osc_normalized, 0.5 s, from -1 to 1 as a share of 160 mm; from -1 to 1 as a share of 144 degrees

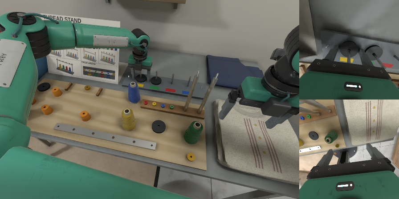R 394 -165 215, 0 0 -100, 3 -100 0, 110. L 681 224 30, -1 0 -100, 4 -100 0, 70. Base. Head 15 50. Camera 130 37 536, 62 15 -77, 25 -97 1

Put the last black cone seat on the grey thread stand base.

[0.000, 0.000, 0.000, 0.000, 0.000, 0.000, -1.00, -0.004, 0.009, 0.088, 0.000, 0.000, 0.000, -0.28, 0.000, 0.000, 0.000, 0.000, 0.000]
